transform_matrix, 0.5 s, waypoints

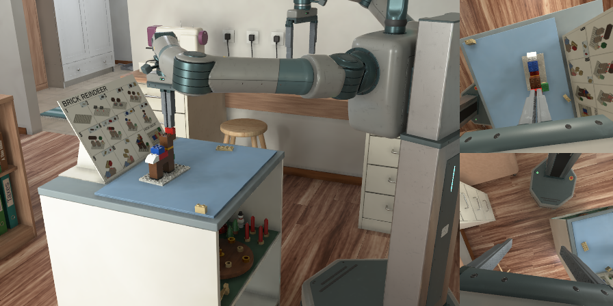R 506 -127 330, 0 0 -100, 0 100 0, 128. L 561 483 177, 0 0 -100, 96 28 0, 5. Camera -719 1439 685, 67 -65 -36, -70 -72 -2
right matrix: -1.000 0.000 -0.002 0.506 0.000 1.000 -0.001 -0.127 0.002 -0.001 -1.000 0.330; gripper: 0.128
left matrix: -0.279 0.960 0.003 0.561 0.960 0.279 0.001 0.483 0.000 0.003 -1.000 0.177; gripper: 0.005

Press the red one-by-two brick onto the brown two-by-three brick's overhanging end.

right matrix: -1.000 0.000 -0.002 0.507 0.000 1.000 0.000 -0.127 0.002 0.000 -1.000 0.329
left matrix: -0.279 0.960 0.002 0.561 0.960 0.279 0.005 0.483 0.005 0.003 -1.000 0.193; gripper: 0.007
